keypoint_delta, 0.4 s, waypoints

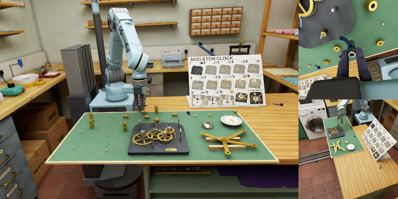R -55 355 826, 0 100 1, -97 -1 25, 14. Base. Camera 482, -2 38 93, 100 5 0

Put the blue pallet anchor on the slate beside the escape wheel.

R576502442480499493522499508 B500500500
